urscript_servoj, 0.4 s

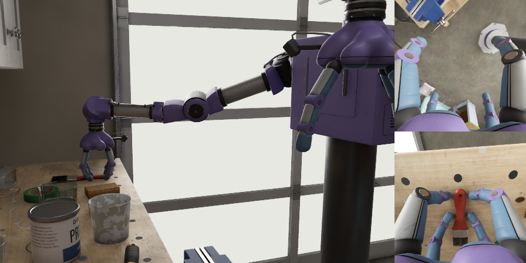R joints 58 33 31 54 -114 -24, 671 -654 18, 0 0 -100, 83 56 0, 65, tips 0 -42 179, 42 0 179, 0 42 179, -42 0 179. L joints -1 137 118 -70 81 -93, 444 406 319, 0 0 -100, 0 -100 0, 195, tips 0 110 179, 110 0 179, 0 -110 179, -110 0 179. Camera 936 834 420, -42 -89 -15, -90 43 0
servoj([1.0042, 0.5712, 0.5458, 0.9459, -1.9877, -0.4182]) # right
rq_move(170) # right
set_thumb([0.000, -0.042, 0.179]) # right
set_index([0.042, 0.000, 0.179]) # right
set_middle([0.000, 0.042, 0.179]) # right
set_ring([-0.042, 0.000, 0.179]) # right
servoj([-0.0248, 2.3952, 2.0544, -1.2222, 1.4194, -1.6306]) # left
rq_move(0) # left
set_thumb([0.000, 0.110, 0.179]) # left
set_index([0.110, 0.000, 0.179]) # left
set_middle([0.000, -0.110, 0.179]) # left
set_ring([-0.110, 0.000, 0.179]) # left

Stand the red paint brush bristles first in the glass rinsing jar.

servoj([1.0089, 0.5689, 0.5304, 0.9333, -1.9704, -0.4293]) # right
rq_move(190) # right
set_thumb([0.000, -0.034, 0.179]) # right
set_index([0.034, 0.000, 0.179]) # right
set_middle([0.000, 0.034, 0.179]) # right
set_ring([-0.034, 0.000, 0.179]) # right
servoj([-0.0260, 2.3974, 2.0538, -1.2197, 1.4178, -1.6311]) # left
